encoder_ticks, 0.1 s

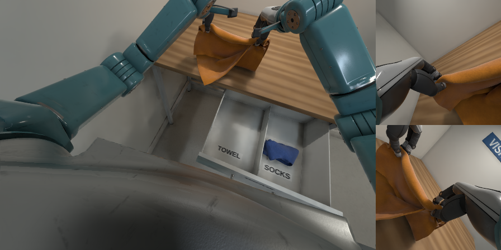R joints 75 19 -53 87 28 -74 33, 676 -88 988, 28 -3 -96, 92 28 26, 3, tips 15 37 124, 27 54 125, 4 57 126. L joints 69 10 -42 84 8 -85 51, 690 108 988, 28 -3 -96, -94 -21 -27, 1, tips 20 -42 123, 22 -59 126, 4 -57 125. Torso joints 254. Base. Camera 147 17 1284, 39 12 -91, 30 -96 0
2903,2268,1447,3036,2367,1205,2422,3,15,37,124,27,54,125,4,57,126,2833,2165,1575,2999,2135,1078,2626,1,20,-42,123,22,-59,126,4,-57,125,254,0,0,2048

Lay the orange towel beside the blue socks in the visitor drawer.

2844,2334,1450,3161,2318,1194,2469,0,19,63,113,20,38,118,4,47,121,2791,2164,1550,3067,2089,1077,2655,0,18,-61,114,20,-42,118,5,-49,121,254,0,0,2048
